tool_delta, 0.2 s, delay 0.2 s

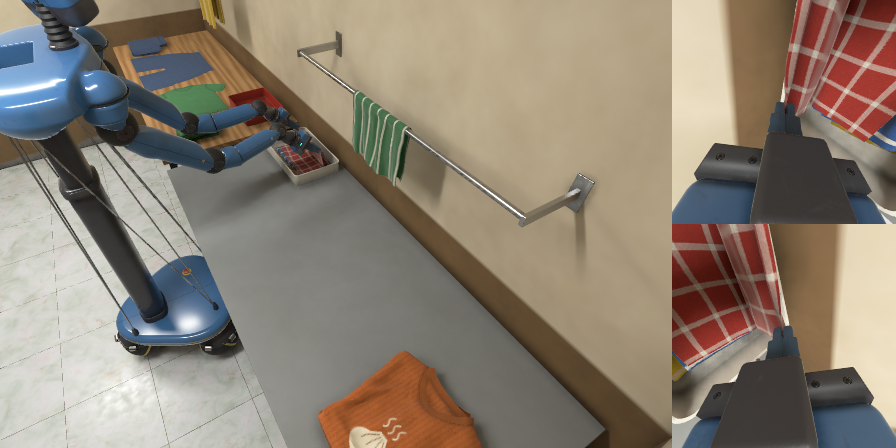R -99 1005 1527, 69 63 36, 55 -78 29, 3. L -210 1009 1741, 69 63 36, -56 78 -29, 3. Base. Camera 1133, -1 70 72, 100 1 0

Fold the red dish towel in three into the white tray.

R500500500500500500502 L500500500500500500503 B500500500
